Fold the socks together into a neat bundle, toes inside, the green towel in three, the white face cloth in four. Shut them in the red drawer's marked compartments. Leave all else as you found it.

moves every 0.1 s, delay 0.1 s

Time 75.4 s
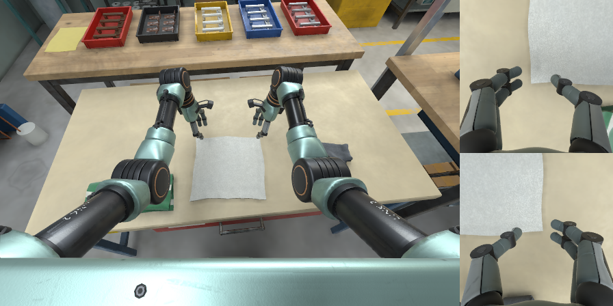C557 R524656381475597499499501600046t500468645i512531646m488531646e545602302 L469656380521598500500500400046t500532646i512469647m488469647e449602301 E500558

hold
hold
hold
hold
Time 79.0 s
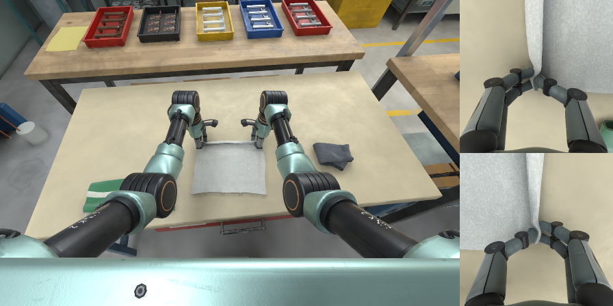C557 R524672376488599503500497600001t500493641i512511644m488510644e542607296 L469672375510600503500503400000t500505640i512489645m488489644e453607295 E500558

Rm500483493 Lt500484491i500519492
hold
hold
R502493490497500504500 L498494491497500497500i500519491
R503482483496500508500 L497483484496500493500
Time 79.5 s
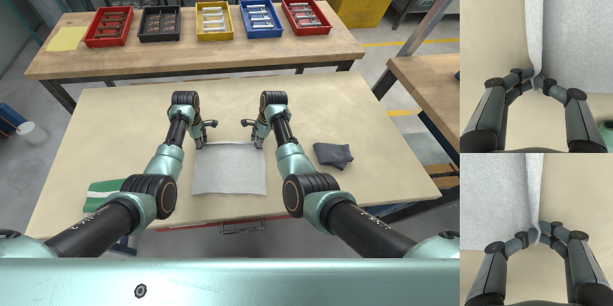C557 R524672376488599503500497600000t500493641i512510644m488510644e541607295 L469672375510599502500502400000t500505641i512489645m488489645e453608295 E500558

R503471477498500510500i500482492 L497471478498500490500t500483490m500519491
R503465471501500510500t500519489m500483492 L497466472501500490500i500520491m500519491
R504462465504500511500 L496463466504500490500
R504462461506500511500 L496462462506499489500
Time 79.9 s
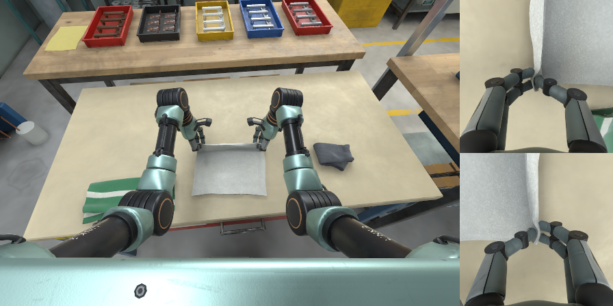C557 R525661365474597502500498600000t500492642i512510645m488509644e544614287 L468661365523597501500501400000t500506641i512489645m488490645e451614286 E500558

R504467457508501510500t500520489 L497467458508499489500t500482490m500519491
R503476456510501509500 L497477456510499491500
R503494456511502507500 L497495456512498494500
R503513457512502505500 L497513458513498495500
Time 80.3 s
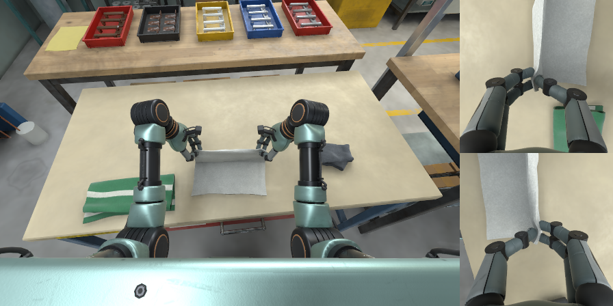C557 R525649349461591515503485599000t500492642i512510645m488509645e546623269 L468650349536592515503515401000t500506641i512489646m488490645e449623269 E500558

R503526460513502504500i500481491m500482492 L497526461513498496500
R503531463513502504500 L497531463513498496500
R503532465512502504500 L497531465512498496500i500521489m500520490
R504531466512502503500t500520489m500482491 L497530467512498496500
